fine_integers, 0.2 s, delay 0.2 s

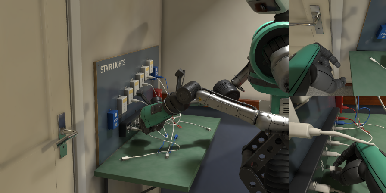R 585 -137 881, 60 -15 -79, -17 -98 6, 2, tips 15 34 125, 16 57 127, 6 44 65, -10 42 58, -21 41 52. L 405 314 1030, 16 -57 -81, -96 -28 1, 14, tips 15 -26 124, 15 -67 126, 7 -43 74, -10 -40 66, -21 -39 60. Base. Camera 102 1349 1389, 29 -93 -23, -95 -30 1
58500,-13744,88079,28613,-2189,9793,152,1492,3402,12506,1643,5693,12665,647,4416,6470,-990,4239,5761,-2145,4072,5233,40451,31363,103041,21408,-16016,6955,1406,1495,-2626,12435,1508,-6714,12553,654,-4349,7431,-969,-3984,6631,-2144,-3909,5979,0,0,0

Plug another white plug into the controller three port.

59342,-13840,88133,28596,-2342,9867,0,1583,4485,12203,1785,4636,12337,645,4413,6478,-1003,4261,5678,-2107,4068,5242,40441,31350,103053,21407,-16018,6955,1389,1495,-2636,12435,1482,-6742,12553,649,-4353,7445,-974,-4039,6585,-2089,-3925,5919,-4,4,3
